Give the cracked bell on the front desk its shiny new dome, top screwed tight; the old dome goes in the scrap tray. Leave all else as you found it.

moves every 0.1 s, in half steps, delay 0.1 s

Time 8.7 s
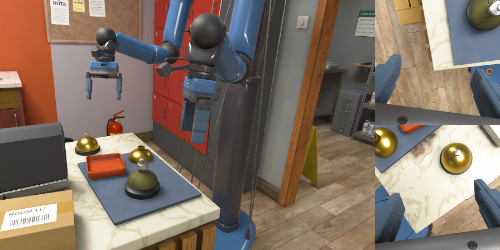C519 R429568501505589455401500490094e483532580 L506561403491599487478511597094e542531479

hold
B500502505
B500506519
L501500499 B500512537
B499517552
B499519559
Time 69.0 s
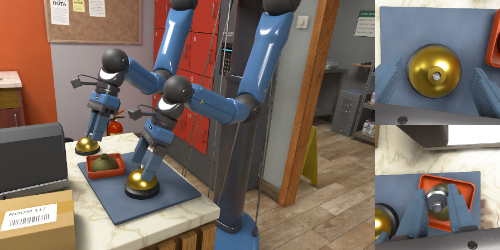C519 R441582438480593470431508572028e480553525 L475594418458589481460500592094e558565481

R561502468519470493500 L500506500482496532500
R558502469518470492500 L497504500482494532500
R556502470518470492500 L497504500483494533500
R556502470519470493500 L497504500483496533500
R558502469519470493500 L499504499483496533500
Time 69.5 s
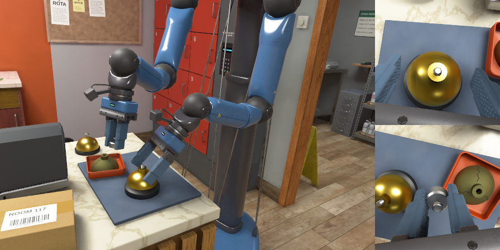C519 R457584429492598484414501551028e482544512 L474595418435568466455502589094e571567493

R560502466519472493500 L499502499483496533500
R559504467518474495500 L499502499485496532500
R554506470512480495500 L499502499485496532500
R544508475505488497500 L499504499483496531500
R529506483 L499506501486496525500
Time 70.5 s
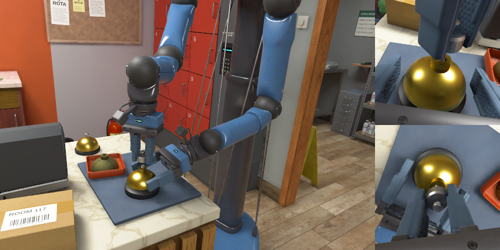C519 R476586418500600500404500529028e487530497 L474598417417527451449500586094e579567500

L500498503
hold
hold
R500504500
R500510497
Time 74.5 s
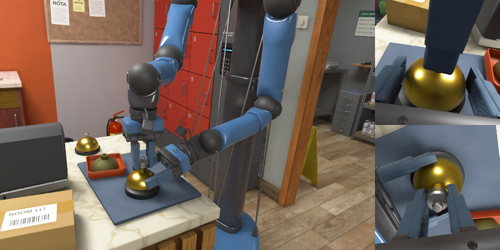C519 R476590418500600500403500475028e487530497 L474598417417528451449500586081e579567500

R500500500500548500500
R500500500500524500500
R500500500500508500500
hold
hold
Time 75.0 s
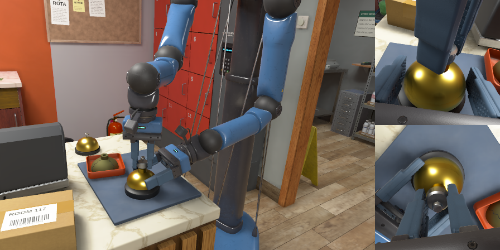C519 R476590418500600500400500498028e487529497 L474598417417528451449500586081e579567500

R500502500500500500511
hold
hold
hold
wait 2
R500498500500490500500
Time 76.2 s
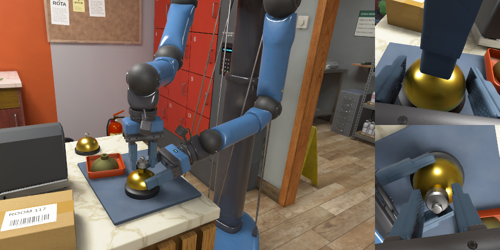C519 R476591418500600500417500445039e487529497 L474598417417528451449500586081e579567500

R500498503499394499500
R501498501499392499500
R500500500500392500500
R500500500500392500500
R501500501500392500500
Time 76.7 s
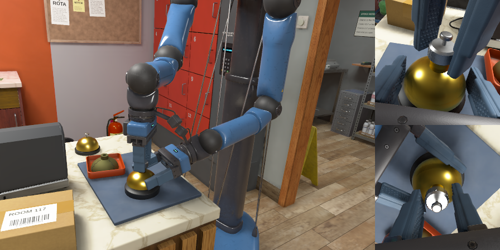C519 R476591418500600500504500400039e487529497 L474598417417528451449500586081e579567500

R501498501500392500500
R500498500500392500500
R499500501500392500500
R499500501500392500500
R501498501500394500500
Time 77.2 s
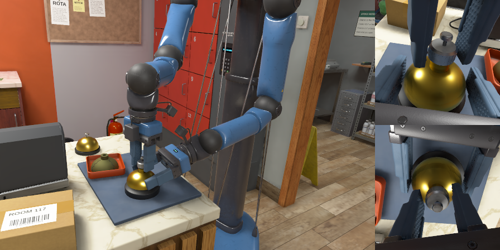C519 R476591418500600500587500451039e487529497 L474598417417528451449500586081e579567500

R501498501500392500500
R500500500501392499500
R500500500501392499500
R500498500499392499500
R500498503499392499500
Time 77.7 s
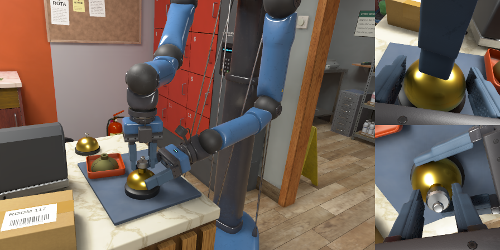C519 R476591418500600501587499549039e487528497 L474598417417528451449500586081e579567500

R499498501500392500500
R500500500500392500500
R501500499500392500500
R500498500500392500500
R500498500499392499500
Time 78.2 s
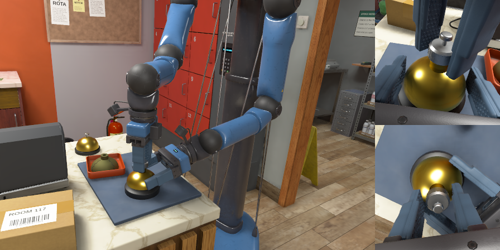C519 R476591418499600501503499600039e487528496 L474598417417528451449500586081e579567500

R501500501499392499500
R499500501500392500500
R499500501500394500500
R500498500499400499500
R501498501499416499500
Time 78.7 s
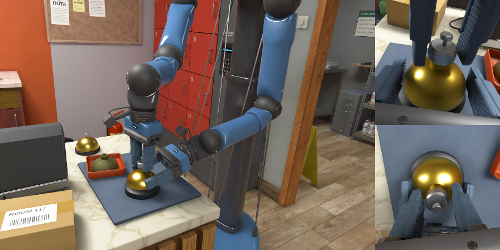C519 R476590418500600500417500556039e487529497 L474598417417528451449500586081e579567500

R501500501500442500500
R501500501500468500479
R500500500500486500500
R500500500500502500500
R500498500500522500500
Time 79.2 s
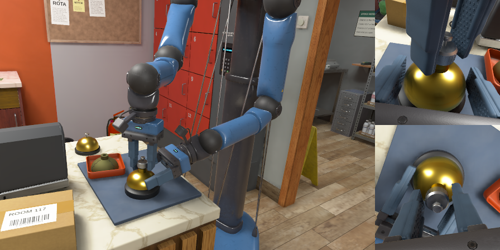C519 R476591418500600500405500531032e487529497 L474598417417528451449500586081e579567500

R499498501500550500500
R499500501500578500500
R499500501500596500500
R499500501501604501500
R499500501501608501500
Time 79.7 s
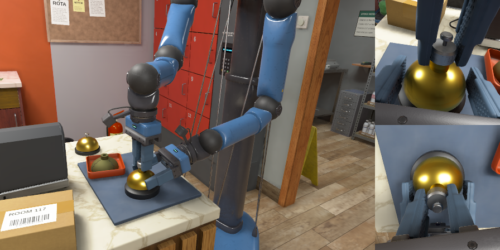C519 R476591418500600500450500587027e487529497 L474598417417528451449500586081e579567500

R500500503500608500500
R499500501501608501500
R499500501501608501500
R500500503501608501500
R500500500501608501500
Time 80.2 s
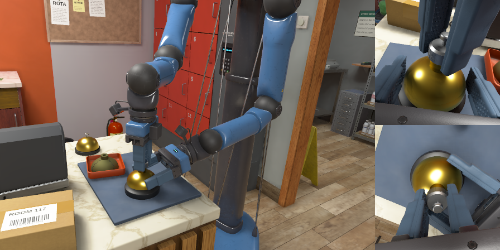C519 R476591418500600500548500587027e487529497 L474598417417528451449500586081e579567500

R500500500501608501500
R500500500501608501500
R500500500501608501500
R500500500501608499500
R499500501501608499500
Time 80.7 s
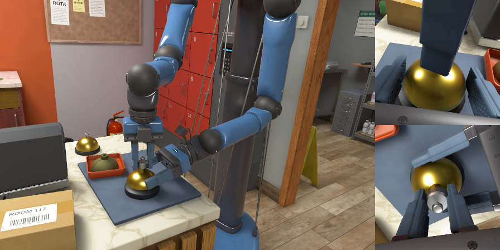C519 R476591418501600500600499504027e486529497 L474598417417528451449500586081e579567500

R500500500501608501500
R500500500501608501500
R500500500500608500500
R499500501500608500500
R499500501501608499500
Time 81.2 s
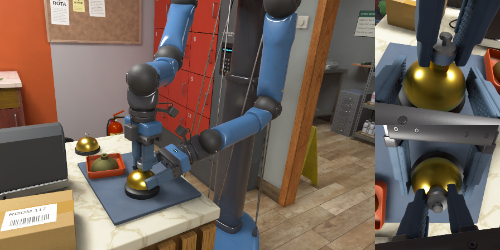C519 R476591418500600499555499416027e487530497 L474598417417528451449500586081e579567500

R500500500501608499500
R500500500500608500500
R499500501500608500500
R499500501501608499500
R499500501501608499500
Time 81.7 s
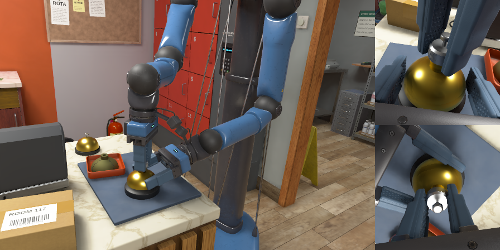C519 R476591418500600499457499410027e487530497 L474598417417528451449500586081e579567500

R499500501500608500500
R499500501500606500500
R499500501500602500500
R499500501500584500500
R499500501500558500500
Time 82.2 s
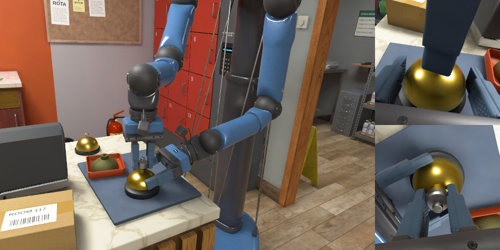C519 R476591418499600499402499481027e487530498 L474598417417528451449500586081e579567500

R499500501500534500512
R499500501500516500500
hold
hold
hold
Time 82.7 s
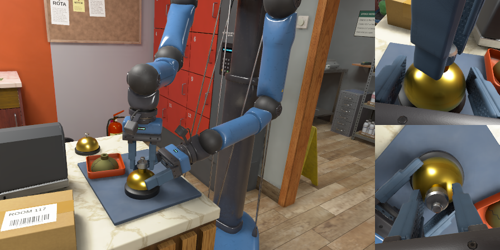C519 R475591418499600499400499498039e487530498 L474598417417528451449500586081e579567500

hold
R503498500
hold
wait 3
R500500500500484500500
R500500500500464500500
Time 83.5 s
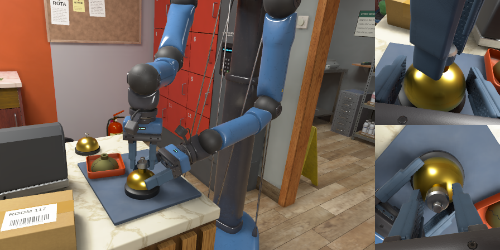C519 R476591418499600499400499496039e487530497 L474598417417528451449500586081e579567500

R500498500500436500500
R500498503500412500500
R500500503500398500500
R500500500501394499500
R500498500501392499500
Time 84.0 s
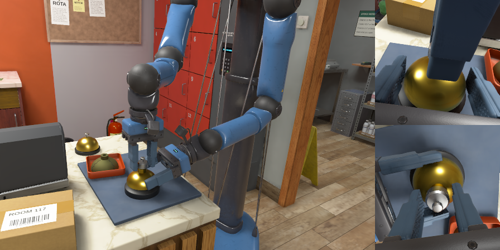C519 R476591418500600499430499429039e487529497 L474598417417528451449500586081e579567500

R500498500499392499500
R501500501499392499500
R501500501500394500500
R500500500500392500500
R500498500500392500500
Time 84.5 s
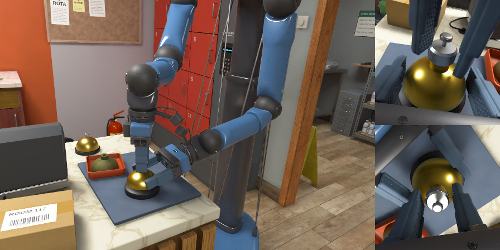C519 R476591418501600500524500403039e487529497 L474598417417528451449500586081e579567500

R501498501500392500500
R501500501500392500500
R499500501500392500500
R499498501500392500500
R500498500500392500500
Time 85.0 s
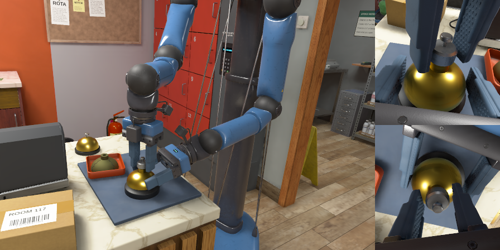C519 R476591418500600500595500470039e487529497 L474598417417528451449500586081e579567500

R501500501500392500500
R501500501500392500500
R500498500500392500500
R500498500501392499500
R500500500501392499500
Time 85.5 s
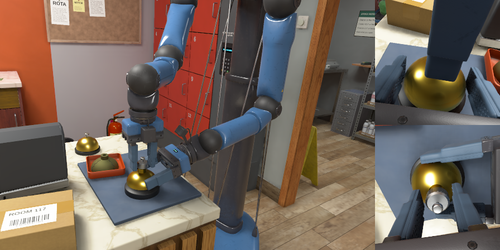C519 R476591418500600501575500566039e487528497 L474598417417528451449500586081e579567500

R500500500499392499500
R500498500499392499500
R501498501500392500500
R500498500500392500500
R500500500500392500500
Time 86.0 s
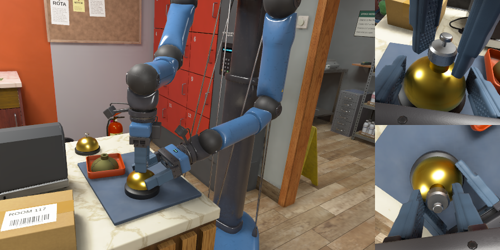C519 R476591418499600501482499598039e487529497 L474598417417528451449500586081e579567500

R500500500499394499500
R501500501499396499500
R499498501500404500500
R499500501500430500500
R501500501500456500478
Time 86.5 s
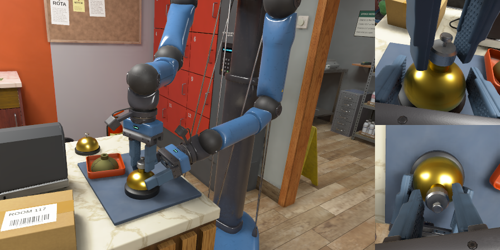C519 R476591418499600500410499544039e487529497 L474598417417528451449500586081e579567500

R501500501500476500500
hold
R500500500500514500500
R499500501500536500500
R499500501500564500500
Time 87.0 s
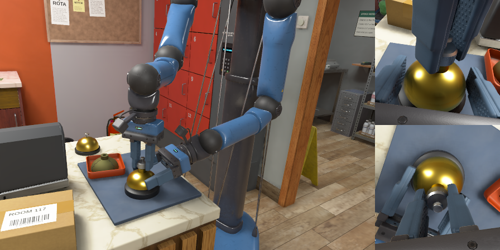C519 R476591418499600500407499537028e487529497 L474598417417528451449500586081e579567500

R499500501500590500500
R499500501500602500500
R499500501500606500500
R499500501501608501500
R499500501501608501500
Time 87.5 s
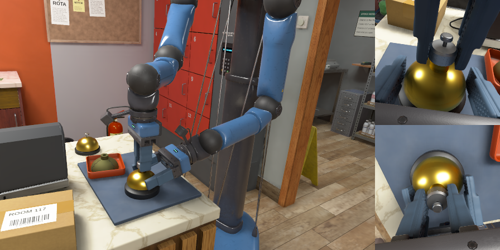C519 R476591418500600500470500595028e487529497 L474598417417528451449500586081e579567500

R499500501501608501500
R499500501501608501500
R499500501501608501500
R499500501501608501500
R499500501501608501500
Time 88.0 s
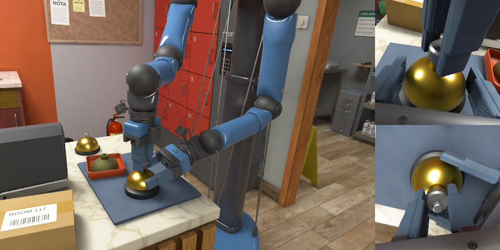C519 R476591418500600500566500576028e487529497 L474598417417528451449500586081e579567500

R499500501501608501500
R499500501503608500500
R499500501503608500500
R500500503501608501500
R501500501501608501500
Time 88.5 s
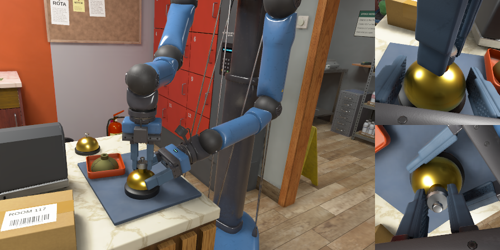C519 R476591418500600500599500483028e487530497 L474598417417528451449500586081e579567500

R501500501501608499500
R501500501501608499500
R500500500501608499500
R500500500501608499500
R500500500501606499500
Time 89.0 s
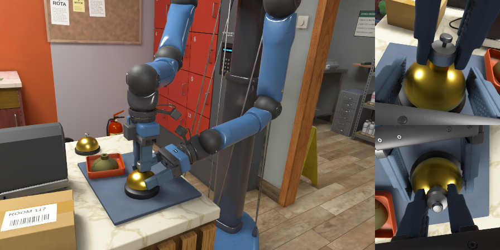C519 R476591418500600499537499407028e487530497 L474598417417528451449500586081e579567500

R500500500501608499500
R501500501500608500500
R501500501500608500500
R500500500501608499500
R500500500500608500500
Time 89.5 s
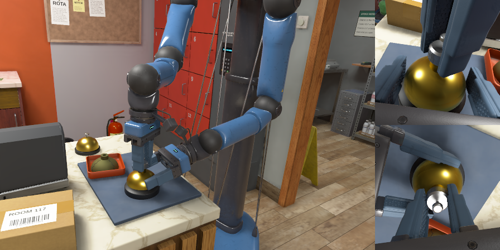C519 R476591418499600499440499420028e487530497 L474598417417528451449500586081e579567500

R500500500500604500500
R500500500500596500500
R500500500500570500500
R500500500500544500511
R500500500500524500500
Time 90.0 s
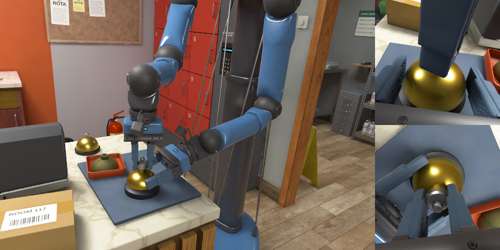C519 R476591418499600500401499490028e487529497 L474598417417528451449500586081e579567500

R500500500500510500500
hold
hold
hold
hold
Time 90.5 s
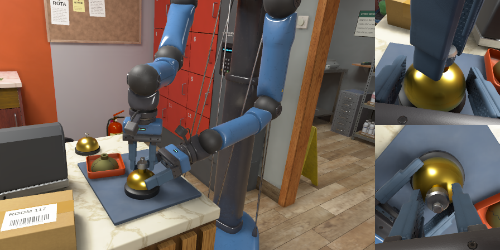C519 R476591418499600500400499498039e487529497 L474598417417528451449500586081e579567500

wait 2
R501498501500484500500
R500498500500464500500
R500500500500436500500
R500500500499412499500
R501500501499398499500
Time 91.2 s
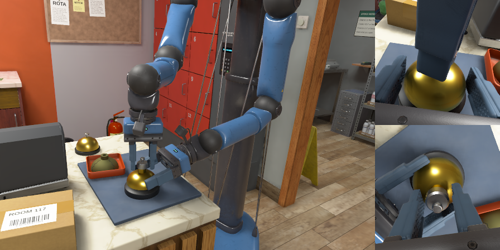C519 R476591418499600499408499462039e487530497 L474598417417528451449500586081e579567500

R500498503500394500500
R500498500500392500500
R500498500500392500500
R500498500500392500500
R501500501500392500500
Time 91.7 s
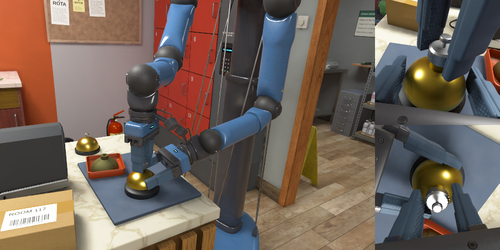C519 R476591418500600499483499401039e487530497 L474598417417528451449500586081e579567500

R501500501500392500500
R501500501500392500500
R500498500501392499500
R500498500501394499500
R499500501500392500500
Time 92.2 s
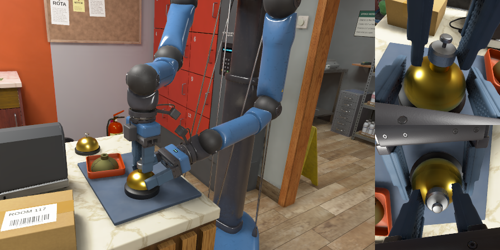C519 R476591418501600500576500435039e486529497 L474598417417528451449500586081e579567500

R499500501500392500500
R501498501500392500500
R501498501499392499500
R500500500499392499500
R500500500500394500500
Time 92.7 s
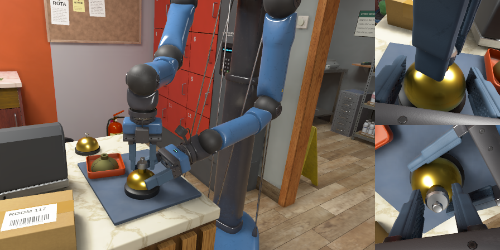C519 R476591418501600501595499531039e486529497 L474598417417528451449500586081e579567500

R500498500500392500500
R500498500500392500500
R500498500500394500500
R501500501500392500500
R501500501499392499500
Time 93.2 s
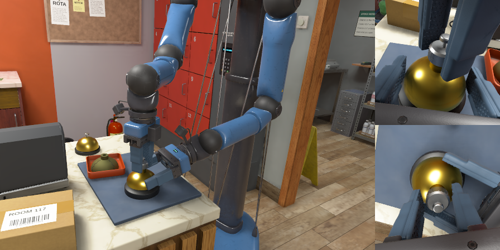C519 R476591418500600501524499597039e487528497 L474598417417528451449500586081e579567500

R499500501499392499500
R499498501500392500500
R500498500500392500500
R501500499500396500500
R500500500500404500500
